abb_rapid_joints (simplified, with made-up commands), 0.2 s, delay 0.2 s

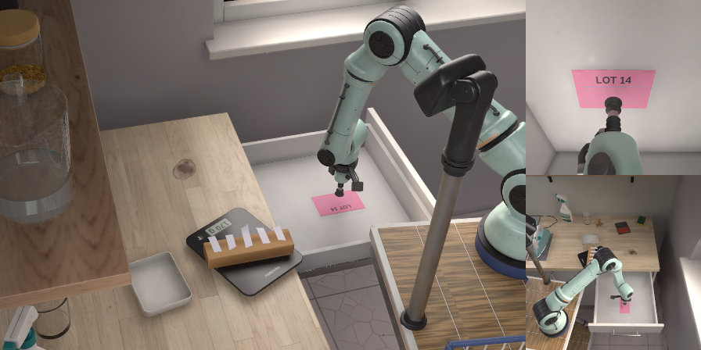R joints -43 58 1 112 -5 10 25, 654 225 33, 0 0 -100, -40 92 0, 40. Camera -746 657 1369, 74 -12 -66, -13 -99 4
MoveAbsJ [-42.8,57.8,1.3,112.1,-5.3,10.0,25.0], v10, fine, tool0;
g_MoveTo 40.0;

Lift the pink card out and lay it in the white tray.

MoveAbsJ [-42.9,61.7,1.1,110.0,-5.4,8.3,25.1], v80, fine, tool0;
g_MoveTo 0.0;
